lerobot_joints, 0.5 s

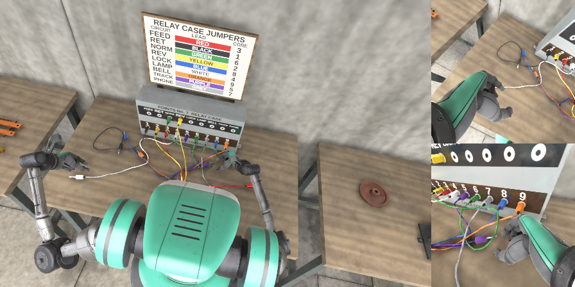R joints 30 23 -30 89 52 -52 28, 555 -34 874, -9 63 -77, 99 13 0, 22, tips 15 21 124, 15 73 125, 6 44 74, -10 40 66, -21 39 59. L joints -21 43 61 108 79 -99 45, 311 505 1023, 12 -73 -67, -67 -56 48, 28, tips 15 -17 124, 15 -76 125, 6 -43 74, -10 -40 66, -22 -39 59. Torso joints 298. Base. Camera -199 -31 2055, 60 2 -80, 18 -98 11
{"right_j1.pos": 29.5, "right_j2.pos": 22.6, "right_j3.pos": -29.9, "right_j4.pos": 88.7, "right_j5.pos": 52.1, "right_j6.pos": -52.0, "right_j7.pos": 28.2, "right_grip.pos": 23, "right_thumb_x.pos": 14.6, "right_thumb_y.pos": 21.1, "right_thumb_z.pos": 124.4, "right_index_x.pos": 15.2, "right_index_y.pos": 72.8, "right_index_z.pos": 125.1, "right_middle_x.pos": 6.2, "right_middle_y.pos": 43.9, "right_middle_z.pos": 74.0, "right_ring_x.pos": -9.9, "right_ring_y.pos": 40.1, "right_ring_z.pos": 65.7, "right_little_x.pos": -21.1, "right_little_y.pos": 39.1, "right_little_z.pos": 59.4, "left_j1.pos": -20.6, "left_j2.pos": 43.3, "left_j3.pos": 61.4, "left_j4.pos": 108.2, "left_j5.pos": 79.3, "left_j6.pos": -99.4, "left_j7.pos": 44.6, "left_grip.pos": 29, "left_thumb_x.pos": 14.7, "left_thumb_y.pos": -17.0, "left_thumb_z.pos": 124.1, "left_index_x.pos": 15.2, "left_index_y.pos": -75.9, "left_index_z.pos": 125.1, "left_middle_x.pos": 6.4, "left_middle_y.pos": -43.3, "left_middle_z.pos": 73.7, "left_ring_x.pos": -10.2, "left_ring_y.pos": -40.2, "left_ring_z.pos": 65.8, "left_little_x.pos": -21.8, "left_little_y.pos": -39.0, "left_little_z.pos": 59.5, "t1.pos": 297.6, "forward.pos": 0.0, "left.pos": 0.0, "turn_left.pos": 0.0}

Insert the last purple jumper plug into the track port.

{"right_j1.pos": 31.9, "right_j2.pos": 18.7, "right_j3.pos": -32.9, "right_j4.pos": 85.3, "right_j5.pos": 52.5, "right_j6.pos": -51.9, "right_j7.pos": 25.5, "right_grip.pos": 23, "right_thumb_x.pos": 14.8, "right_thumb_y.pos": 21.1, "right_thumb_z.pos": 124.4, "right_index_x.pos": 15.0, "right_index_y.pos": 72.9, "right_index_z.pos": 125.1, "right_middle_x.pos": 6.1, "right_middle_y.pos": 43.9, "right_middle_z.pos": 74.1, "right_ring_x.pos": -10.0, "right_ring_y.pos": 40.6, "right_ring_z.pos": 65.2, "right_little_x.pos": -20.9, "right_little_y.pos": 38.5, "right_little_z.pos": 59.9, "left_j1.pos": -20.6, "left_j2.pos": 43.3, "left_j3.pos": 61.4, "left_j4.pos": 108.1, "left_j5.pos": 79.3, "left_j6.pos": -99.4, "left_j7.pos": 44.5, "left_grip.pos": 29, "left_thumb_x.pos": 14.8, "left_thumb_y.pos": -16.9, "left_thumb_z.pos": 124.1, "left_index_x.pos": 15.2, "left_index_y.pos": -76.1, "left_index_z.pos": 125.1, "left_middle_x.pos": 6.1, "left_middle_y.pos": -44.0, "left_middle_z.pos": 74.1, "left_ring_x.pos": -10.3, "left_ring_y.pos": -40.4, "left_ring_z.pos": 65.4, "left_little_x.pos": -21.5, "left_little_y.pos": -39.0, "left_little_z.pos": 59.6, "t1.pos": 297.6, "forward.pos": 0.1, "left.pos": -0.2, "turn_left.pos": 0.0}
